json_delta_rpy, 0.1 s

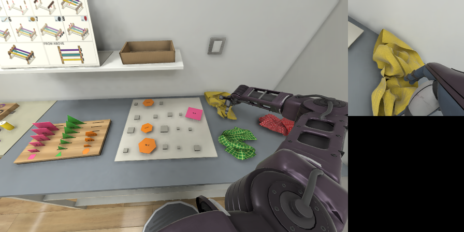R 435 -578 64, 0 0 -100, 69 -72 0, 76, tips 13 -5 105, 20 83 106, 5 85 105, -8 34 55, -18 32 50. Base. Head -28 47. Camera 120 -41 557, 60 -32 -73, -47 -88 0

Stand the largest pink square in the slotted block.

{"arm": {"position": {"x": 11.8, "y": 20.8, "z": 0.9}, "rotation": {"roll": 0.4, "pitch": 0.3, "yaw": 0.1}, "grip": 0.98, "index": {"index_x": 0.0, "index_y": 1.0, "index_z": 0.2}}}
